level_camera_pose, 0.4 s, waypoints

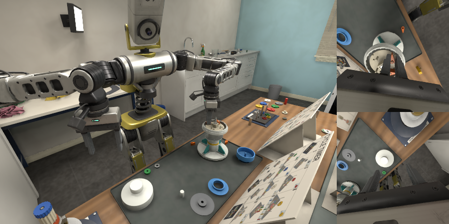R -195 303 384, 0 100 0, -99 0 -14, 70. L 186 400 699, 0 100 -1, 12 1 99, 12. Base. Camera 578, -1 44 90, 100 3 0
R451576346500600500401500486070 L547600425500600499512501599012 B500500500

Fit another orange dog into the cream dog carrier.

L547600425500600499512501599027
